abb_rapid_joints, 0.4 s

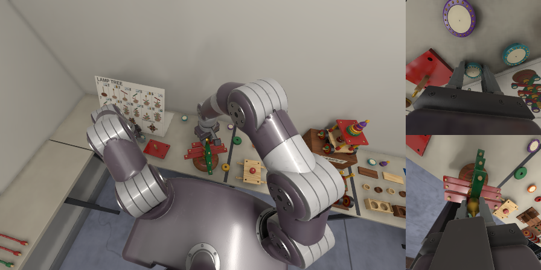R joints -43 31 29 86 1 33 -8, 367 96 236, 0 1 -100, 76 -65 0, 28. L joints 49 71 37 39 22 34 -112, 397 510 19, 15 -15 -98, 69 72 0, 39. Torso joints 859. Base. Camera 6 21 918, 49 13 -86, 25 -97 0
T_ROB_R: MoveAbsJ [-42.5,31.4,28.7,86.5,0.7,33.1,-7.5], vmax, fine, tool0;
T_ROB_R: g_MoveTo 27.6;
T_ROB_L: MoveAbsJ [49.3,71.3,37.3,39.4,21.8,34.5,-111.7], vmax, fine, tool0;
T_ROB_L: g_MoveTo 39.2;
Set_torso [858.8];
Set_base [0.0,0.0,0.0];

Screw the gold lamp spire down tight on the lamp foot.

T_ROB_R: MoveAbsJ [-42.6,31.1,28.9,86.8,0.2,32.7,41.9], vmax, fine, tool0;
T_ROB_R: g_MoveTo 0.5;
T_ROB_L: MoveAbsJ [49.3,71.3,37.3,39.5,21.7,34.3,-111.6], vmax, fine, tool0;
T_ROB_L: g_MoveTo 29.3;
Set_base [0.0,-0.1,0.0];
